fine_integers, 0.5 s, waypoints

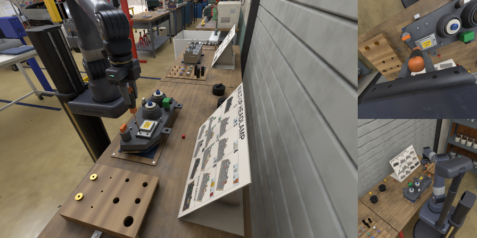R 363 -253 1116, -1 0 -100, 15 99 0, 32. Base. Camera 649 -701 1417, -20 76 -63, 97 23 -3
36341,-25339,111617,-2301,-31272,-22,3150,0,0,0

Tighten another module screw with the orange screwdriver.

36495,-25555,111630,13955,-28166,46,0,13,16,-2
